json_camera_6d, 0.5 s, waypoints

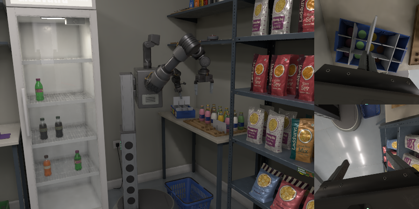R 317 -82 1893, 2 98 20, 91 -10 41, 110. L 256 -73 2982, 28 93 23, 14 19 -97, 3. Base. Camera 1499, -2 -98 -20
{"right": {"position": [0.317, -0.082, 1.893], "rotation": [-0.417, -0.171, 0.893, 0.909, -0.096, 0.406], "gripper": 0.110}, "left": {"position": [0.256, -0.073, 2.982], "rotation": [0.950, -0.301, 0.079, 0.142, 0.193, -0.971], "gripper": 0.003}, "base": [0.000, 0.000, 0.000]}

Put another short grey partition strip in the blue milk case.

{"right": {"position": [0.317, -0.082, 1.893], "rotation": [-0.417, -0.171, 0.893, 0.909, -0.096, 0.406], "gripper": 0.110}, "left": {"position": [0.258, -0.028, 2.991], "rotation": [0.951, -0.301, 0.079, 0.142, 0.193, -0.971], "gripper": 0.000}, "base": [0.000, 0.000, 0.000]}
